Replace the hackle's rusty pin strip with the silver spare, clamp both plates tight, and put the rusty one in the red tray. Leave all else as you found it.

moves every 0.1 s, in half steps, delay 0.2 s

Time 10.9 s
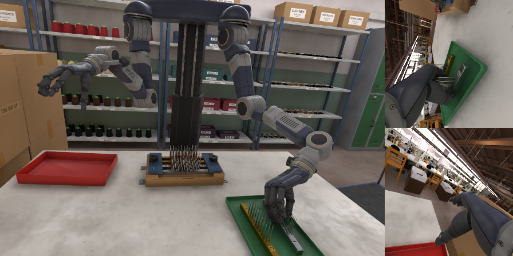C519 R412539402489587451466451420096t515488623i521606624m504606625r487607622l472604602e448556505 L564599363496582443600507503013t515469625i521440626m504443626r488443622l472443610e561546458

Lt502481495i499510498r500502499l500501500
Lm500502499r500503499
Lt501483495i499509497r501504498l500501499
Lt501481494i500511496
Lt502479493
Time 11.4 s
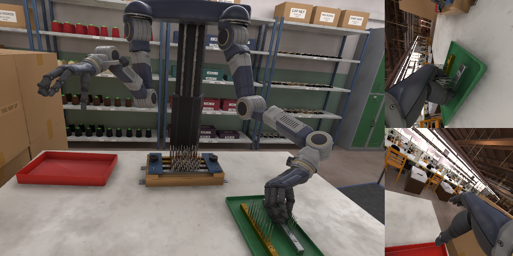C519 R412539402489587451466451420096t515488623i521606624m504606625r487607622l472604602e448556505 L564599363496582443600507503010t515468625i521442626m504444625r487445622l472445610e561546458

Lt502478493i499512496m500502499
hold
L498496502
L498482502i500513495
L498460502
L500430502498500500500
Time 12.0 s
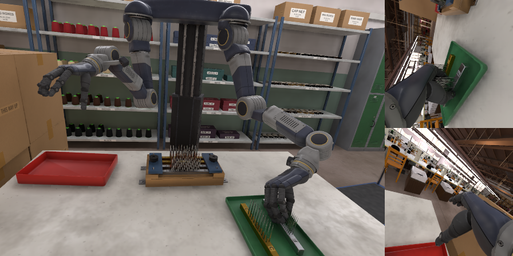C519 R412539402489587451466451420096t515488623i521606624m504606625r487607622l472604602e448556505 L564598363496582443600507503010t515467625i521441626m504444625r488446622l472446609e561546458

L500406504
L494394508500498500500
L481396513500494500500
L451424532500484500500t500479493i498514495
L420456551500474500500
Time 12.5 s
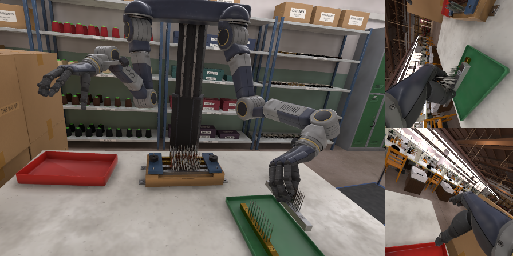C519 R412539402489587451466451420096t515488623i521606624m504606625r487607622l472604602e448556505 L564579364496582443600507503010t516467625i522441626m504444625r488446622l472446609e561547459

L403480562498468500500
L401492566498464500500
L401498568500464500500
L401498566500464500500
L403498564498464502500
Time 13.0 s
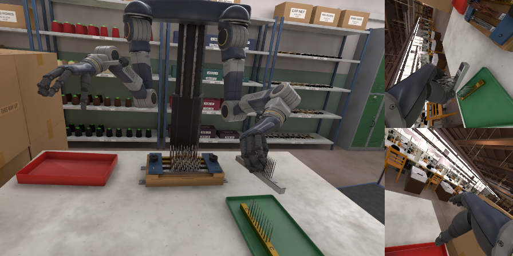C519 R412539402489587451466451420096t515488623i521606624m504606625r487607622l472604602e448556505 L544568377511582444596507528010t516467625i521441626m504444625r488446622l472446609e547556478

L403498564498464502500
L401498564500462500500t499479492m500501500
L403500564500462500500
L403500564500462500500
L405500562500462500500
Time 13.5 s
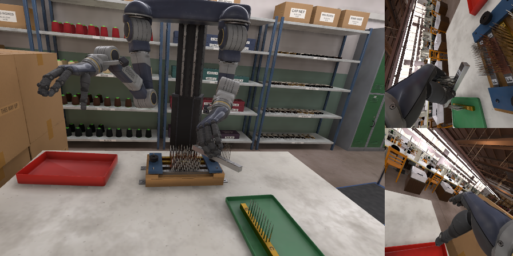C519 R412539402489587451466451420096t515488623i521606624m504606625r487607622l472604602e448556505 L520568393528582449583507556010t516467625i521441626m504444625r488446622l472446609e540556503

L406498560500462500500
L408498560500462500500
L412498559498464500500e488496351
L418500555498466500500t498480493i499516494
L432500547500470500500
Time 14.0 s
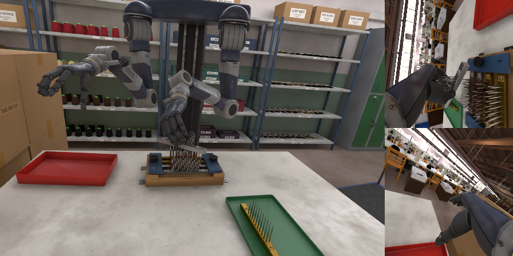C519 R412539402489587451466451420096t515488623i521606624m504606625r487607622l472604602e448556505 L491569413545582464556507583010t516467625i521441626m504444625r488446622l472446609e544557491

L440498542502476500500
R500498504 L455496532502482500500
L469496523502488502500
L486498511
L498498504500498500500
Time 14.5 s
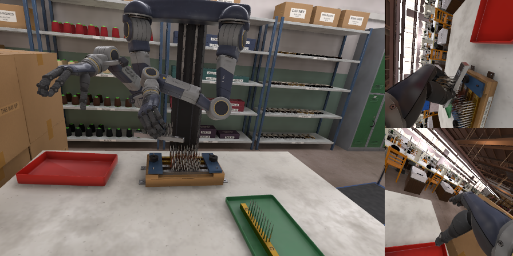C519 R412539402489587451466451420096t515488623i521606624m504606625r487607622l472604602e448556505 L473569425552581474534508594010t515467625i520441626m504444625r488446622l472446609e529552464

hold
hold
hold
hold
L504500500
L504502500
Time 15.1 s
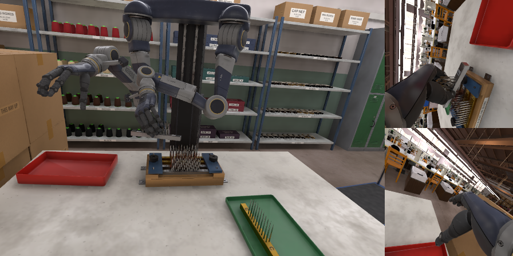C519 R412539402489587451466451420096t515488623i521606624m504606625r487607622l472604602e448556505 L471568427553582476531508595010t515467625i520441626m504444625r488446622l472446609e527551463

hold
hold
hold
B498499504
B493496516
B485491533
